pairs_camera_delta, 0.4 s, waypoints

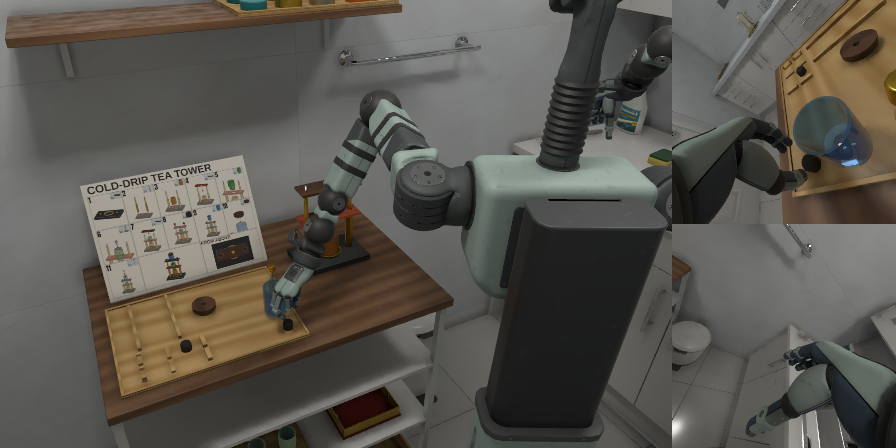R 610 -224 1243, 0 86 52, 1 -52 86, 81, tips 13 -10 103, 18 89 104, 3 90 105, -11 90 102. L -111 197 1247, -1 85 52, 64 -39 66, 34, tips 13 -16 104, 20 -62 105, 6 -63 105, -8 -34 56. Base. Camera 879, 0 -85 -52

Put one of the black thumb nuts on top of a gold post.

R: position x=-1 y=+0 z=+0 rotation rx=+0.1 ry=+0.0 rz=+0.0 | L: position x=+0 y=+36 z=+21 rotation rx=-0.7 ry=-0.3 rz=-0.4 grip=+1 thumb thumb_x=-1 thumb_y=+0 thumb_z=+0 index index_x=+0 index_y=+0 index_z=+0 middle middle_x=+0 middle_y=+0 middle_z=+1 ring ring_x=+0 ring_y=+0 ring_z=+0 | base forward=+0 left=+0 turn_left=+0.0
